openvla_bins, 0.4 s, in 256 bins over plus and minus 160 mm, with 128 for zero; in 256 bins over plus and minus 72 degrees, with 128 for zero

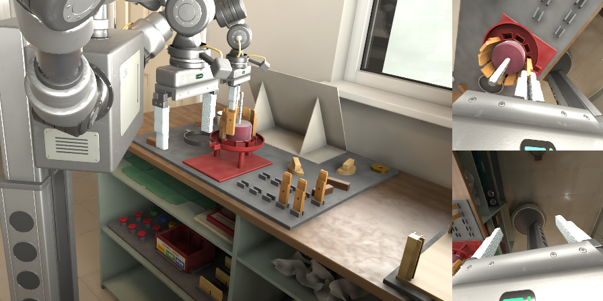R -71 -31 781, -7 92 38, -59 27 -76, 110. L 21 -139 1350, -9 92 37, -47 29 -83, 5. Base. Camera 598, 8 -92 -38

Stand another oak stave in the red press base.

128 128 128 128 128 128 255 127 137 131 128 128 128 1 128 128 128
